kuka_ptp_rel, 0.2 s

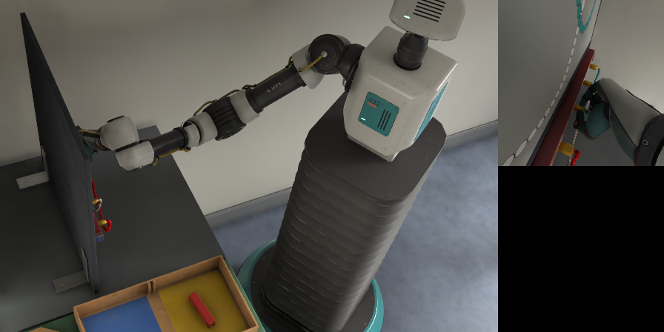R joints 36 32 66 -11 -92 111, 507 -610 213, 40 -14 -91, -50 -86 -8, 2, tips 17 34 107, 19 57 109, 6 45 62, -10 43 56, -22 42 51. Torso joints 392. Base. Camera 1317 264 1681, -58 -27 -77, -56 82 13

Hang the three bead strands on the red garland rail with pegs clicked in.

PTP_REL {A1 -1.19, A2 0.42, A3 2.51, A4 0.60, A5 -1.53, A6 0.14}
GRIP(3.9)
SET_thumb({thumb_x -2.8, thumb_y -13.1, thumb_z 6.1})
SET_index({index_x -2.3, index_y 12.0, index_z 6.1})
SET_base({forward 0.3, left -0.2, turn_left 0.02})
